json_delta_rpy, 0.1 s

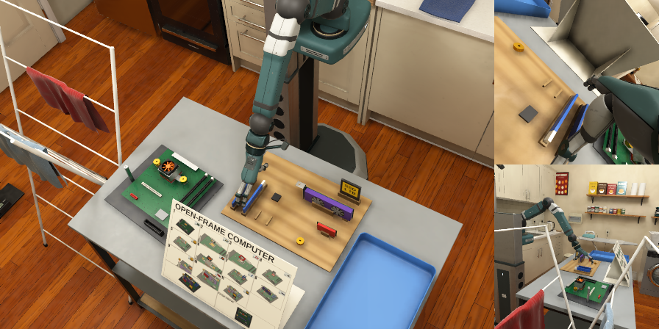R 116 -619 80, 0 3 -100, 6 -100 -3, 96, tips 15 -36 106, 21 130 107, 4 131 108. Base. Camera 713 -1334 1547, -37 43 -82, 83 54 -9

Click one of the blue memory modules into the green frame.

{"arm": {"position": {"x": 1.4, "y": 0.4, "z": -1.2}}}
